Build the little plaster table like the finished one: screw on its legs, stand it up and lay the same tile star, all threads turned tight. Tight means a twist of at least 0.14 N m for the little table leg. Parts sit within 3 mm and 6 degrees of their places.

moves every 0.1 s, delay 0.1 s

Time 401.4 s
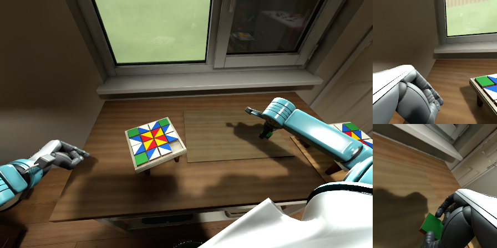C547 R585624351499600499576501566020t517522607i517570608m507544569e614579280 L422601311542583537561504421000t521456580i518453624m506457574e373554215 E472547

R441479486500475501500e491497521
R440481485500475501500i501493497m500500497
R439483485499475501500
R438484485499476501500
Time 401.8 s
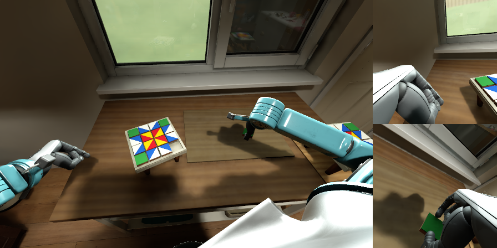C547 R560615345500600499548501588020t517522607i517570608m507544565e611578288 L422601311542583537561504421000t521456580i518453624m506457574e373554215 E472547

R437486485499476501500m500501498
R437487485500475500500
R438489485500475500500
R438491484500476501500
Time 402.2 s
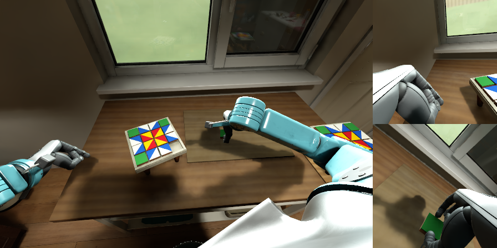C547 R534609339501600498515502599020t517522607i517570608m507545563e597586299 L422601311542583536561504421000t521456580i518453624m506457574e373554215 E472547

R438493484499476501500
R438496485500476501500
R439499485500476501500
R448503486500479501500e465504510
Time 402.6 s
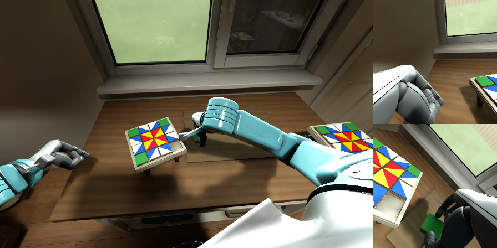C547 R508606332501600499480502598021t517522607i517570608m507545563e577592307 L422601311542583537561504421000t521456580i518453624m506457574e373554215 E472547

R462507490500485501500e477502505
R477508494499491501500
R490505498
R498502500500499500500
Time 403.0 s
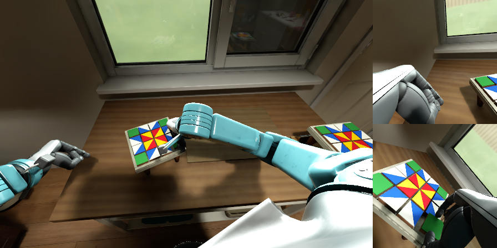C547 R491608328501600499458502591021t517522607i517570608m507545563e566593310 L422600311542583537561504421000t521456580i518453624m506457574e373554215 E472547

hold
R501500500
hold
hold
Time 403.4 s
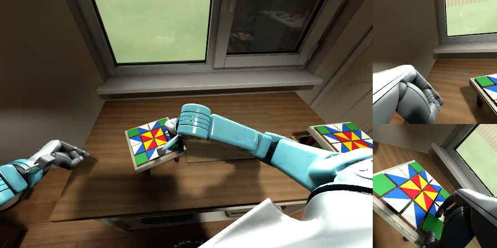C547 R490609328501600499457502590021t517522607i517570608m507545563e566593310 L422601311542583537561504421000t521456580i518453624m506457574e373554215 E472547

R502501501497500510500
R503503501495501518500
R503504500497501515500
R501505500499500506500
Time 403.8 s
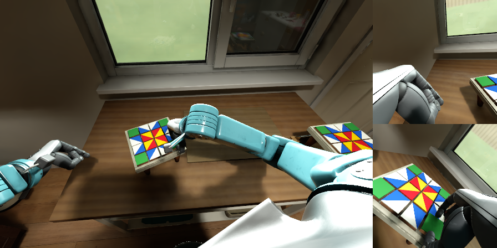C547 R491610328489599495457499590021t517522607i517570608m507545563e573594306 L422601311542583537561504421000t521456580i518453624m506457574e373554215 E472547

R499506500
R500506500t499504499i501494498
Rt500501499i501498499
Rt500499500i500501500
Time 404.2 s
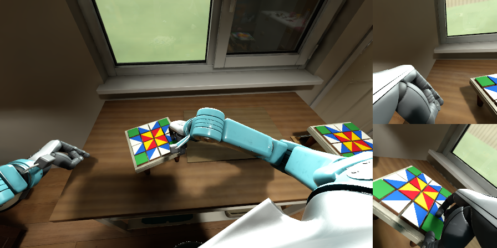C547 R490612328483598494457498590021t517522607i517570608m507545563e576595304 L422601311542583537561504421000t521456580i518453624m506457574e374554215 E472547

Rt500498500i500502500
Rt500497500i499502500
Rt500499500i500503500m500499504
Ri500502500m500498507
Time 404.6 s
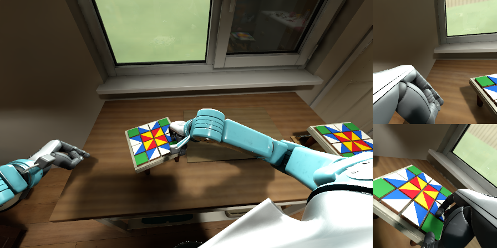C547 R491612328483598494457498590023t517520607i517572608m507545563e576595304 L422601311542583537561504421000t521456580i518453624m506457574e373554215 E472547

Rm500498507
Rm500500506
Ri500500499m500501505
hold
